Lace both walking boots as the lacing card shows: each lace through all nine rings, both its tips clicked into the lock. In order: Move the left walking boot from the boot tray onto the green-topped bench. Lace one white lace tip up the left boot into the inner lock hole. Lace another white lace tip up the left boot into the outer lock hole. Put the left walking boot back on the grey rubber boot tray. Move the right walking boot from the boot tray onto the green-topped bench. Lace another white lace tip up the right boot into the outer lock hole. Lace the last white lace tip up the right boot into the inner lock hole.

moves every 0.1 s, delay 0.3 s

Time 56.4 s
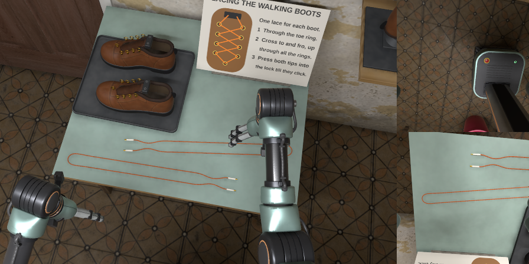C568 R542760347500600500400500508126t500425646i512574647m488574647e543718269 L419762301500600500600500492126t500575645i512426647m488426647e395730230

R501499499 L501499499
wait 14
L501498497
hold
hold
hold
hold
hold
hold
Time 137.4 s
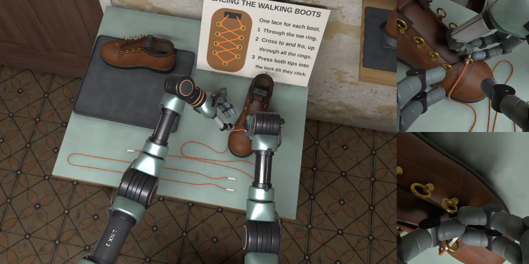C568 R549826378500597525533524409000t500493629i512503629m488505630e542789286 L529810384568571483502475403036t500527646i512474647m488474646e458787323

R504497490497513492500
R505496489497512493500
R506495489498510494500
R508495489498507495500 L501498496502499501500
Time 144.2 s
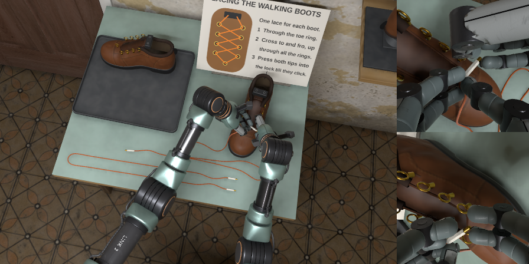C568 R553818378496580560523559423009t500487629i512512631m488513631e540814277 L543815380556583499507494400000t500506647i512494648m488495648e470790316

R511486483503484496500 L496497498
R502486485506474494500 L494497497
R494487487509465491500 L493496497
R490487488512461490500
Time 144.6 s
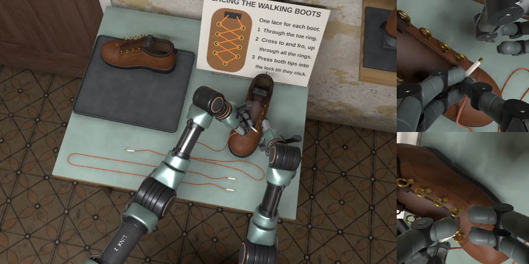C568 R558815373495579561527560424009t500486629i512512631m488513631e543816276 L543814380556583499507494400000t500506647i512494648m488495648e470790316

R489486487514460489500 L497498499
R488486485516461489500
R488484483519461489500
R489483481521462489500
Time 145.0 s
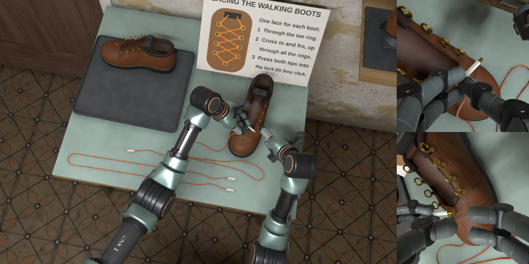C568 R556809367473573563568561459009t500486629i512512631m488513631e553818273 L541813380556583499507494400000t500506647i512494648m488495648e469792316

R490482480522464490500
R491483480522466490500
R493485482520471492500
R495490488513481495500
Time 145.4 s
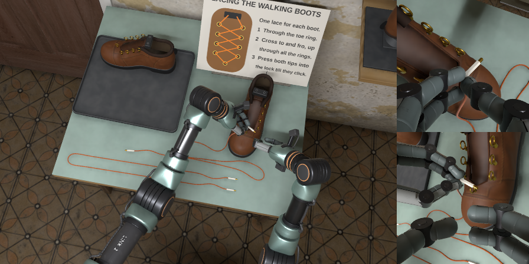C568 R550802360451563560585550516009t500486629i512512631m488513631e559820270 L540814380556583499507494400000t500506647i512494648m488495648e469792316

R496493492508489497500
hold
R499499498501499500500
hold
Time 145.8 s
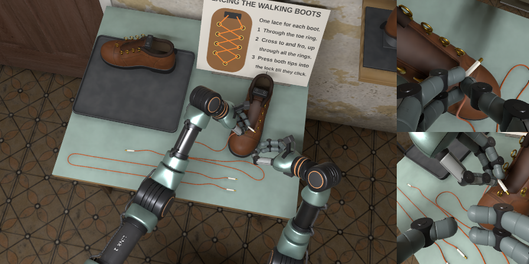C568 R547797354438556554577532555009t500486629i512512631m488513631e563819269 L540814380556583499507494400000t500506647i512494648m488495648e469792316

L499499498
hold
hold
hold
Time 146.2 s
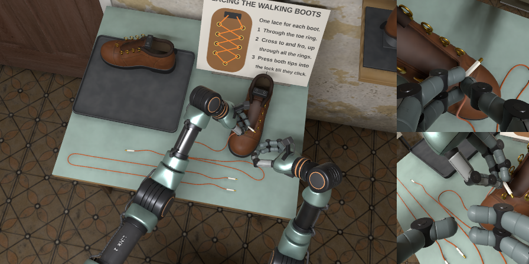C568 R547797354437555554576530558009t500486629i512512631m488513631e563820269 L540814380556583499507494400000t500506647i512494648m488495648e469792316

Rt500493507i500507506m500507506
Rt500475517i500526516m500525516
Rt500454518i500542517m500542517
Rt500449508i500548509m500548509
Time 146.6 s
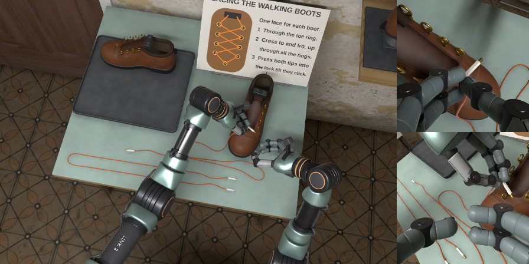C568 R547797354437555554576531558009t500486629i512513631m488513631e563820269 L540814380556583499507494400000t500506647i512494648m488495648e469792316

Rt500464500
Rt500481497i500520498m500520498
Ri500511498m500511498
Rt500497499m500506499
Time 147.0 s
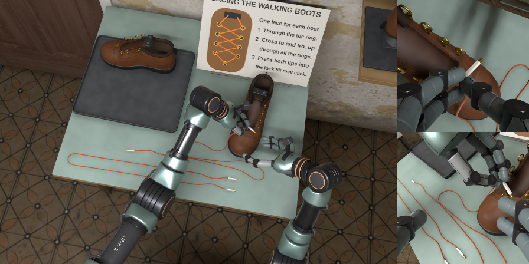C568 R547797354437555554576531558105t500437648i512559649m488559649e563820269 L540814380556583499507494400000t500506647i512494648m488495648e469792316

R500498499t500504499i500497499m500497499
R500497499t500512500i500488500m500488500
R499495499t500512500m500489500
Rt500510500i500489500m500489500
